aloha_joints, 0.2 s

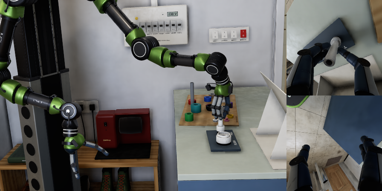R joints -25 -31 103 -17 -75 -21, 296 -146 834, 47 28 -83, 42 76 50, 126, tips 0 -75 146, 12 74 147, -12 74 147. L joints 1 37 50 -31 -81 -99, 688 268 976, -2 -15 -99, 19 97 -15, 21, tips 0 19 145, 12 -19 146, -12 -18 146. Torso joints 796. Base. Camera 1333 -1201 1500, -56 79 -26, 82 57 -5
[0.022, 0.648, 0.877, -0.537, -1.411, -1.725, 0.16, 0.000, 0.019, 0.145, 0.012, -0.019, 0.146, -0.012, -0.018, 0.146, -0.445, -0.543, 1.800, -0.299, -1.301, -0.370, 1.00, 0.000, -0.075, 0.146, 0.012, 0.074, 0.147, -0.012, 0.074, 0.147, 0.796, 0.000, 0.000, 0.000]

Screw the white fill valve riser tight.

[0.050, 0.728, 0.736, -0.436, -1.665, -1.137, 0.18, 0.000, 0.020, 0.145, 0.012, -0.019, 0.146, -0.012, -0.019, 0.146, -0.445, -0.544, 1.800, -0.299, -1.300, -0.370, 1.00, 0.000, -0.075, 0.146, 0.012, 0.074, 0.147, -0.012, 0.074, 0.147, 0.796, 0.000, 0.000, 0.000]
